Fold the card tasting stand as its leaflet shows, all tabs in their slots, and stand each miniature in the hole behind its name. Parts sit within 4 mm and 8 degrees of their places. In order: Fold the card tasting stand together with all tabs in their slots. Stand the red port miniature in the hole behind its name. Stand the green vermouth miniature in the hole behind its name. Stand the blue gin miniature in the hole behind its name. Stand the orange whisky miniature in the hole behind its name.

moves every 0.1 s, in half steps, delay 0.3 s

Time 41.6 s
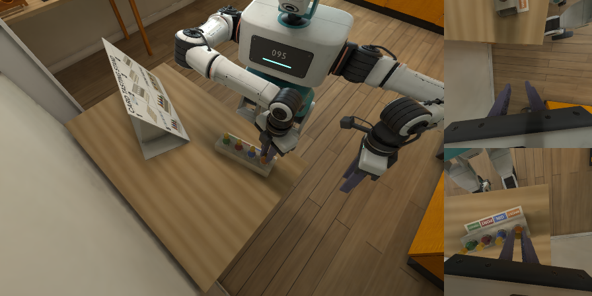C560 R540658334500600500554500416017e480586379 L596647307502599483550514586040e665599336

hold
hold
hold
hold
R500494500
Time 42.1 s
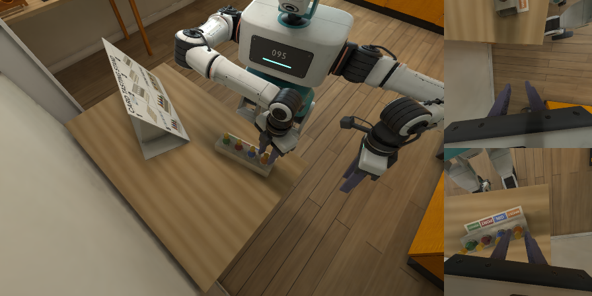C560 R540658334500600500554500416040e480586379 L596647307502599483550513586040e665599336

R500484500
R498464501
R499442505
R497430523
R490430550
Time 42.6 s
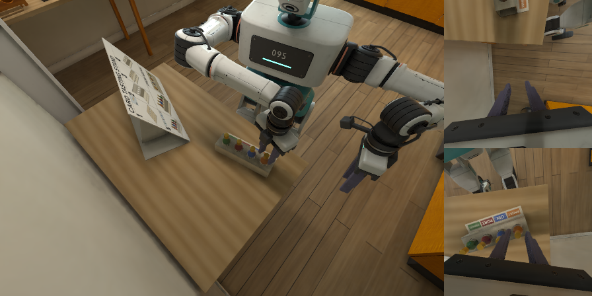C560 R540654334500600500554500416040e480584380 L596647307502599483550513586040e665599336

R484438567
R483448570
R486460564e470468532
R489470553
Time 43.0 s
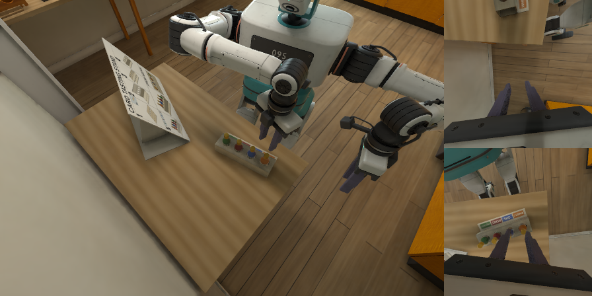C560 R538640344500600499554499416040e475576385 L596647307502599483550513586040e665599336

R493478539
R496486525
R498494513
hold
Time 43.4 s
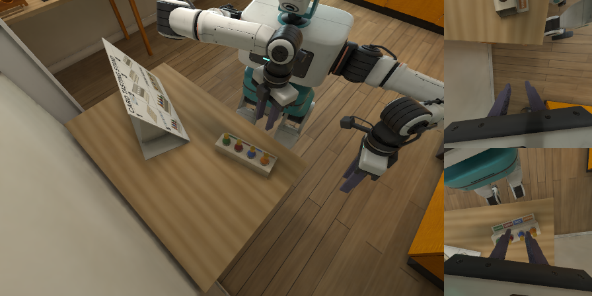C560 R535632355500600499554499416040e469571391 L596647307502599483550513586040e665599336

hold
R500500500
hold
hold
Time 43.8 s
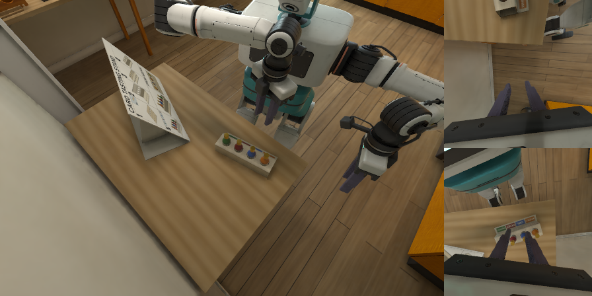C560 R535632357500600500554500416040e469571392 L596647307502599483550513586040e665599336

hold
hold
hold
hold
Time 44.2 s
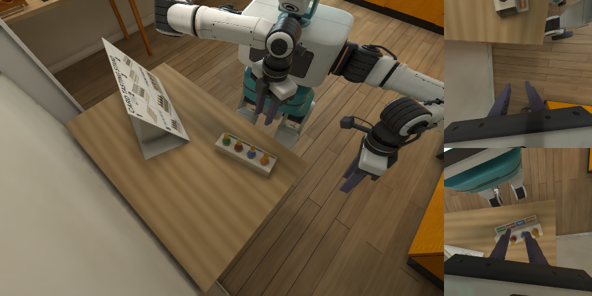C560 R535632357500600500554500416040e469571392 L596647307502599483550513586040e665599336

hold
hold
hold
hold
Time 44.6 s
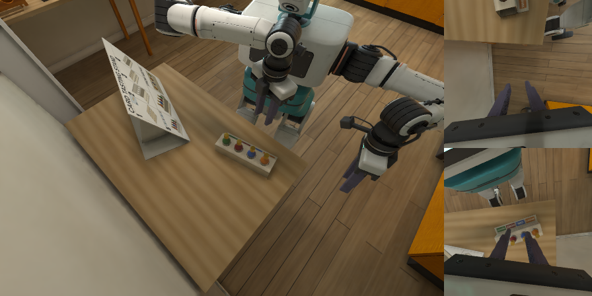C560 R535632357500600500554500416040e469571392 L596647307502599483550513586040e665599336

done
